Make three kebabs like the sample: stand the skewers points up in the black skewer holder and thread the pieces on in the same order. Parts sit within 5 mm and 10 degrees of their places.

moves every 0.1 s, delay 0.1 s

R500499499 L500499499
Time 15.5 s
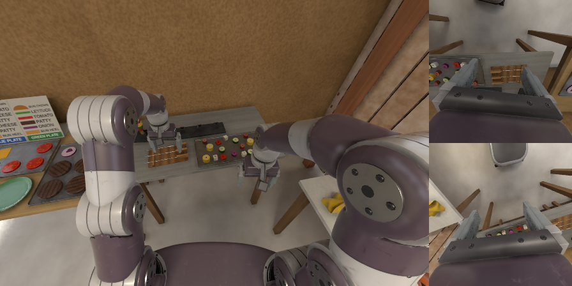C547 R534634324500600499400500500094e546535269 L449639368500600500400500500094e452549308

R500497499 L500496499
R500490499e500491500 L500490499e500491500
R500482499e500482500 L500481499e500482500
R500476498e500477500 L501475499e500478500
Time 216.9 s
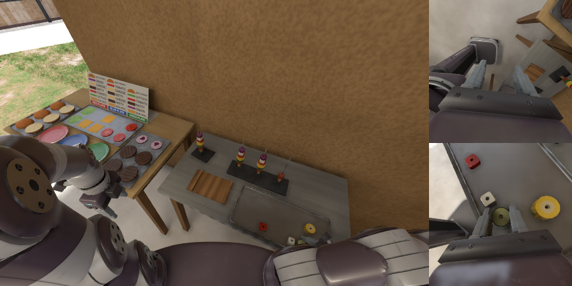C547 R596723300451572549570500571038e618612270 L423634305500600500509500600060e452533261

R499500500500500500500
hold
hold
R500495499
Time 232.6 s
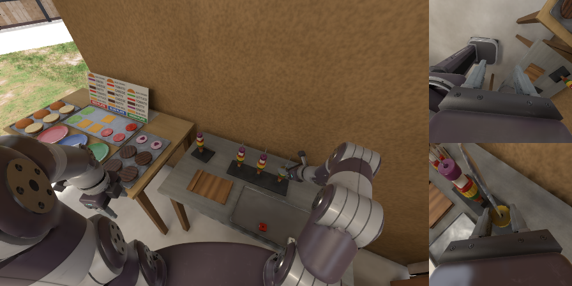C547 R589691378470572563590500543040e588588314 L423634305500600500509500600060e452533261

hold
hold
R499500500500500500517
R499500499
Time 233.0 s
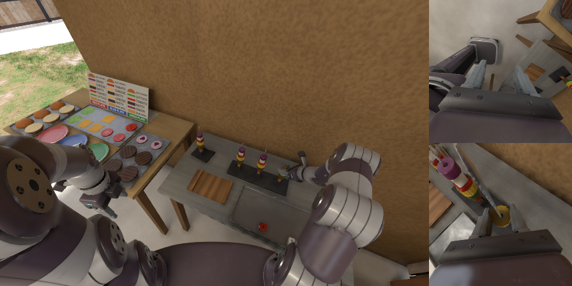C547 R590692378470572563590500543042e588589314 L423634305500600500509500600060e452533261

R501498495
R504497490
R507496481
R510495474500499500500
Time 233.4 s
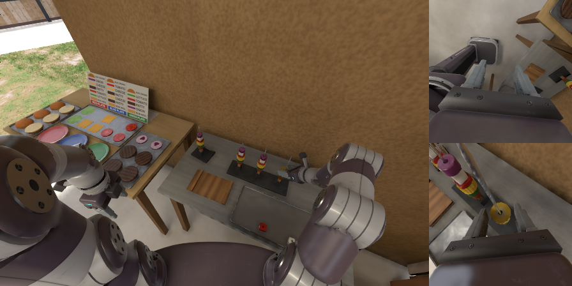C547 R591691375470572563590500543057e589588313 L423634305500600500509500600060e452533261

R507497470500496500500
R502500469500493500500
R494504472499488500500
R488507477499485500500
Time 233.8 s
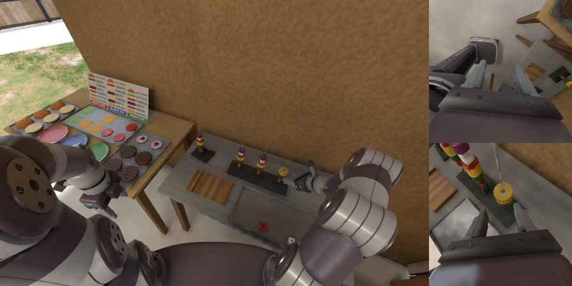C547 R593691363466572561587500549057e593586307 L423634305500600500509500600060e452533261

R483509479500483500500
R482509480500482500500
R482508480499482500500
R482508480499482500500
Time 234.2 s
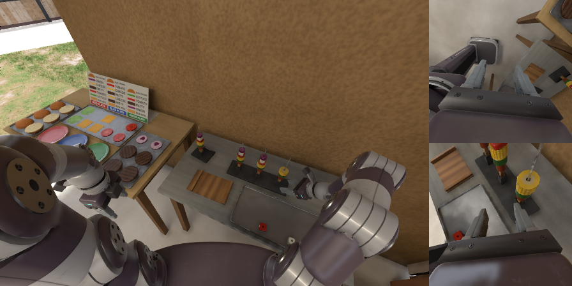C547 R586695354452572550572500570057e596588306 L423634305500600500509500600060e452533261

R481508479500482500500
R482508480500482500500
R483509480500482500500
R483509480500482500500
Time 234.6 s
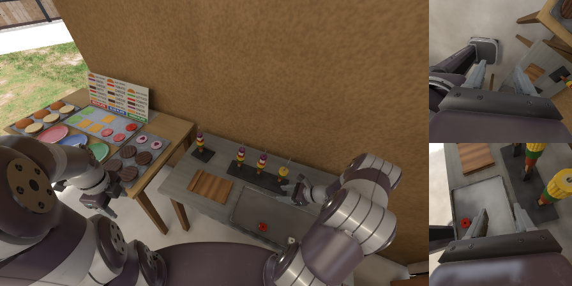C547 R579698346440572535551500586057e597591307 L423634305500600500509500600060e452533261

R483508479499482500500
R483508479499482500500
R483508479500482500500
R483508480500483500500
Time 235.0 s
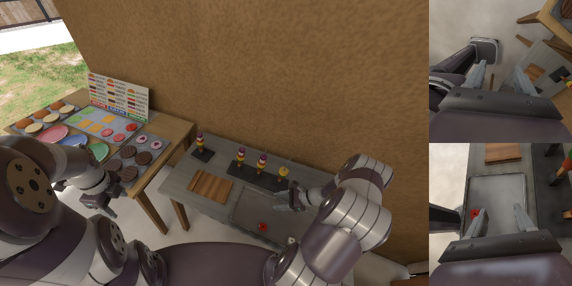C547 R572702337433572518526500597057e596594310 L423634305500600500509500600060e452533261

R484508479500482500500
R484508479499482500500
R484508479499482500500
R484508479500482500500
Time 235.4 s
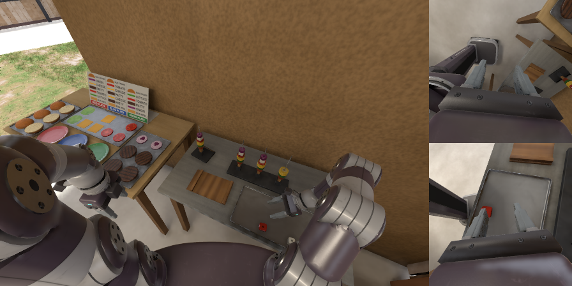C547 R565706328430572500500500600057e594598313 L423634305500600500509500600060e452533261

R485508480500482500500
R485508480500483499500
R486508481500484499500
R488506484500486500500
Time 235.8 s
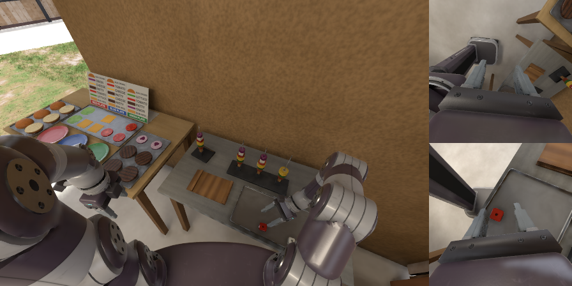C547 R559710320433572482474500597057e589600316 L423634305500600500509500600060e452533261

R492504489500490500500
R495502493500494500500
hold
R499500498
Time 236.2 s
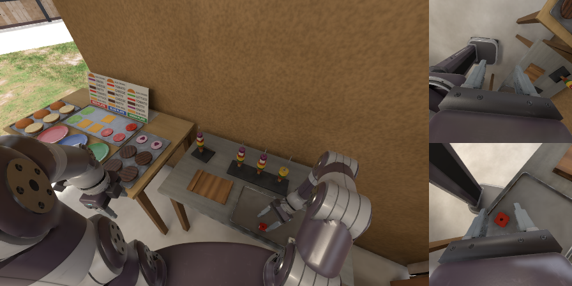C547 R556712316436572473461500592057e586602319 L423634305500600500509500600060e452533261

hold
R500499499
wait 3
R501506498
R502514497
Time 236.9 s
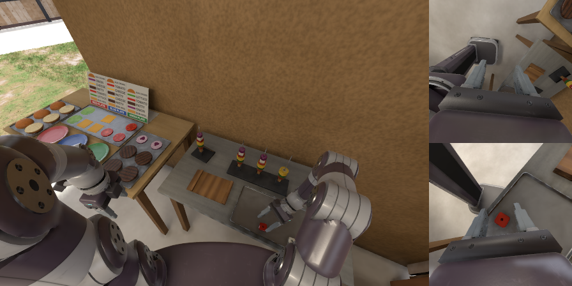C547 R556712316436572473462500592057e586603319 L423634305500600500509500600060e452533261

R501521497
R501524498
R501519499
R500512499
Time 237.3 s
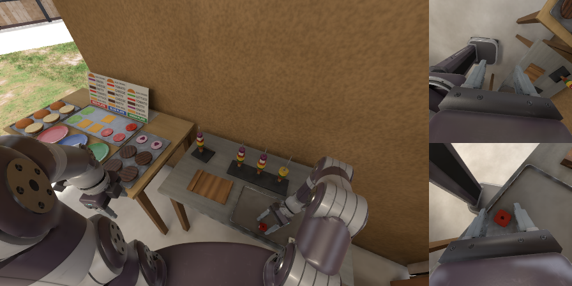C547 R556720315436572473461500592057e587610319 L423634305500600500509500600060e452533261

R500506500
hold
hold
R500499499500500500483
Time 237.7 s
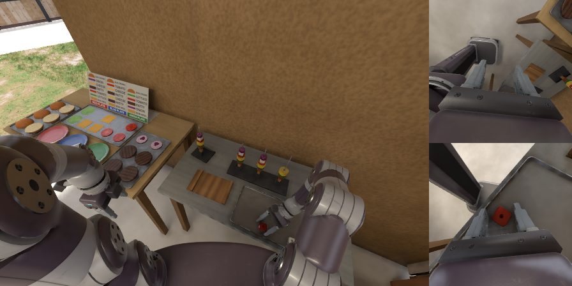C547 R556724315436572473461500592057e587614319 L423634305500600500509500600060e452533261

hold
hold
hold
R499498499500500500496
R499494499
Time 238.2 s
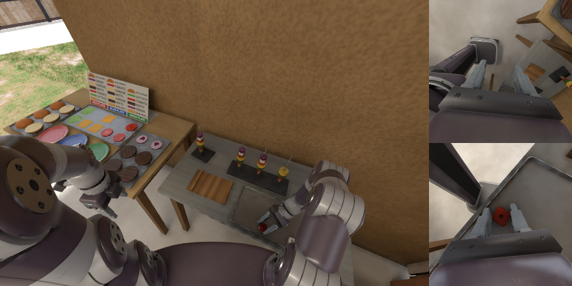C547 R556724315436572473461500592043e587614319 L423634305500600500509500600060e452533261

R500489500500501500500
R501480501500502500500
R503473503500504500500
R505470506500508500500
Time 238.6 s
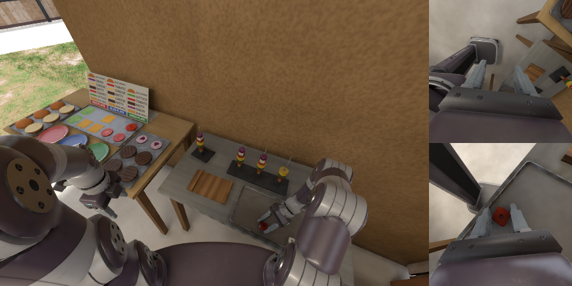C547 R557719315436572474463500593042e587609319 L423634305500600500509500600060e452533261

R507471510500512500500
R510474514500516501500
R512476516500518501500
R512478516500518501500
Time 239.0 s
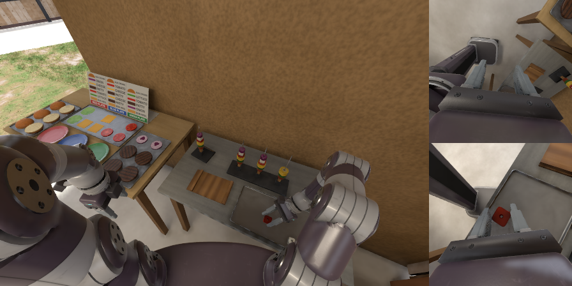C547 R560707320432572486480500598042e590598315 L423634305500600500509500600060e452533261

R512478517500518500500
R513478517500518500500
R513478517501518500500
R513478516501518501500
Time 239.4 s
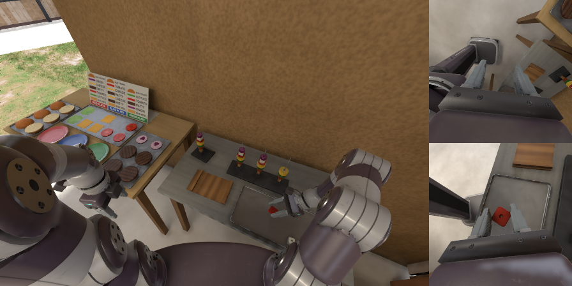C547 R565698328431572504507501600042e593589310 L423634305500600500509500600060e452533261

R513478517500519501500
R513478517500518500500
R514478517500518500500
R514478516501518500500
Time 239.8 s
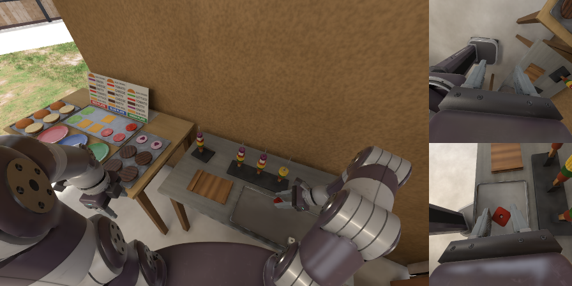C547 R571689335435572523534500594042e593581305 L423634305500600500509500600060e452533261

R514478516501518500500
R514478516500518500500
R514478516500519501500
R514478516501518500500
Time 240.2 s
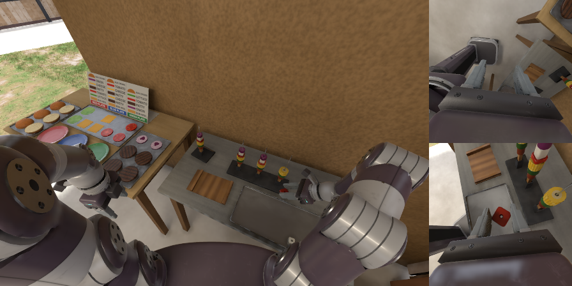C547 R578680343443572540558500582042e591574300 L423634305500600500509500600060e452533261

R515478517501518500500
R514478516500518500500
R515478516500518500500
R515478515501518500500
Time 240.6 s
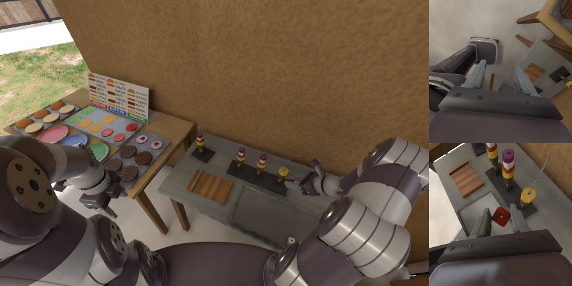C547 R584671350456572554578500563042e588566297 L423634305500600500509500600060e452533261

R515477515501519500500
R514477516500518500500
R512477518500516500500
R508479519500512500500
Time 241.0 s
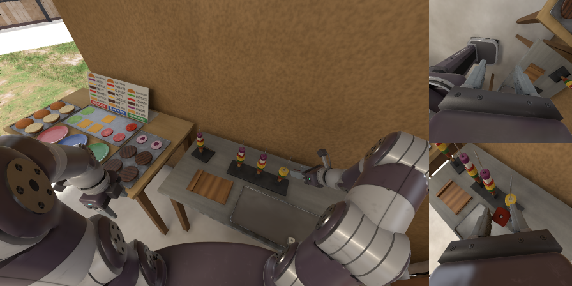C547 R591661357473572564592500539042e582560294 L423634305500600500509500600060e452533261

R504482519500509500500
R501486515
R498491510
R498495505501500500500
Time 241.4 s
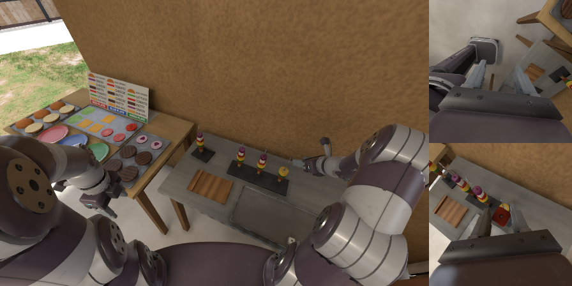C547 R593654365482572567597500526042e578556294 L423634305500600500509500600060e452533261

hold
hold
hold
hold
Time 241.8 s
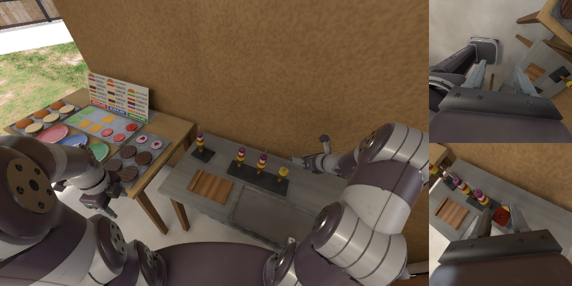C547 R593653367482572567597500526042e577556295 L423634305500600500509500600060e452533261

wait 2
R498499506
R497499514
R495500522
R493500525
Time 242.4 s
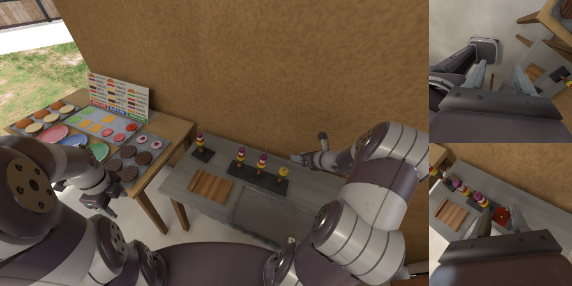C547 R592653371482572567597500526042e577556297 L423634305500600500509500600060e452533261

R494502520
R496504512
R498507505
R500513500
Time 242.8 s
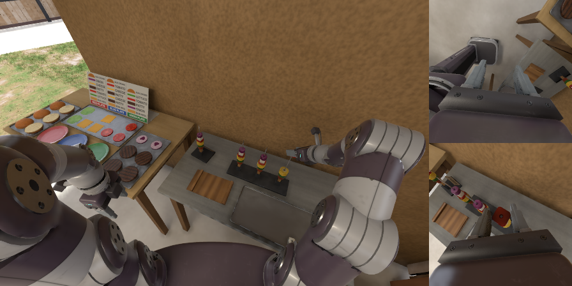C547 R590656379482572567597500526042e577560302 L423634305500600500509500600060e452533261

R501526499
R501538499
R500548499
R500552499500501499500
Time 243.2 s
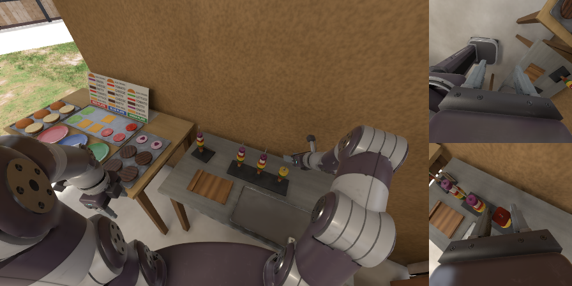C547 R590668379481572567596501526042e579567306 L423634305500600500509500600060e452533261

R500546499
R500535499
R500519498
R500507498500500500513
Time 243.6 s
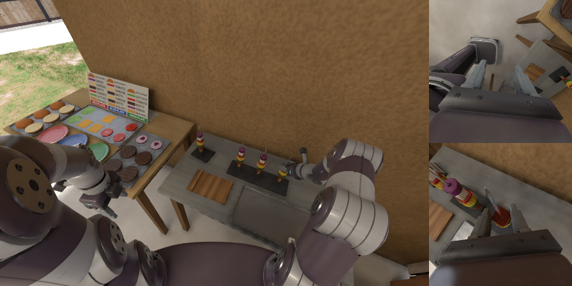C547 R590686378482572567597500526042e583582311 L423634305500600500509500600060e452533261

hold
hold
hold
R499499498
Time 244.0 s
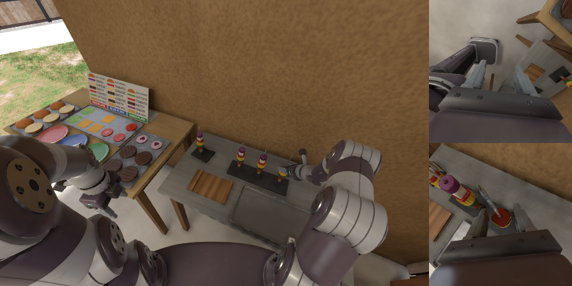C547 R590687379482572567597500526055e583584312 L423634305500600500509500600060e452533261

R500498494
R502497489
R505496479
R506497468
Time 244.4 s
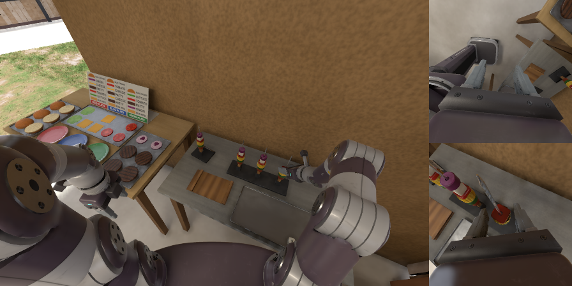C547 R591686375482572567597500526055e584583311 L423634305500600500509500600060e452533261

R506502458500499500500
R503507451500498500491
R499513449500497500500
R496518448500496500500e517508479
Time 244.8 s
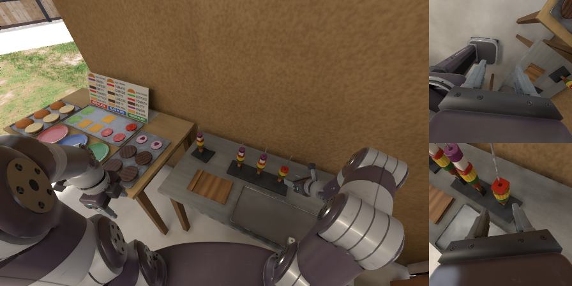C547 R593688357481572567596500528046e588581303 L423634305500600500509500600060e452533261

R495521447500496500500e520512478
R494522447499496500500e521514476
R493522447499496500500
R493522446499496499500
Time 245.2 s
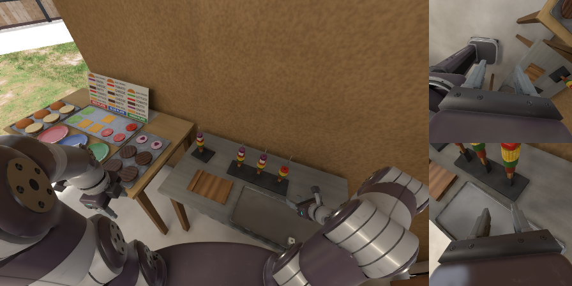C547 R591697335477572566594500533046e596585293 L423634305500600500509500600060e452533261

R493522446499496500500
R493522447499495500500
R494519453499496500500
R494517459499497500500
